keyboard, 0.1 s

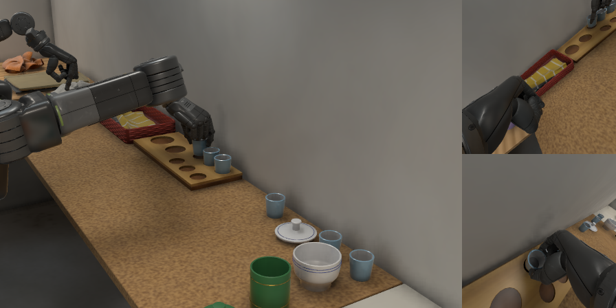R -83 537 1517, 12 97 23, 90 -1 -44, 24, tips 15 19 124, 15 70 126, 7 45 63, -10 43 56, -22 42 51. L -506 450 1773, 4 99 -10, -94 0 -34, 0, tips 21 -44 81, 17 -48 125, 6 -43 74, -10 -40 66, -22 -39 60. Base. Camera 602, 0 35 94, 100 0 0

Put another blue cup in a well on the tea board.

R> f2 x15
